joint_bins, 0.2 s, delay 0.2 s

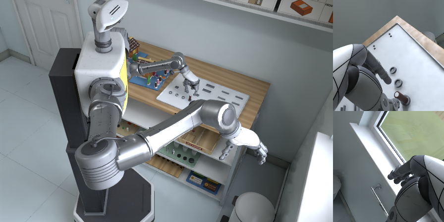R joints 78 108 -66 128 86 -61 46, 543 -444 495, 0 0 -100, 100 0 0, 104, tips 9 -10 133, 25 112 135, 7 113 135, -11 113 131. L joints -5 31 3 117 47 -72 -21, 495 382 71, 4 -3 -100, -85 52 -5, 17, tips 15 -27 134, 16 -75 136, 7 -47 80, -10 -44 71. Torso joints 841. Base. Camera 251 -1039 1265, 5 72 -69, 100 -3 4

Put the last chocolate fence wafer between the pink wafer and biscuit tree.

128 128 128 128 128 128 128 255 128 128 128 128 128 128 128 128 128 128 128 128 127 128 127 124 129 131 124 44 128 128 128 128 128 128 128 128 128 128 128 128 128 128 128 128
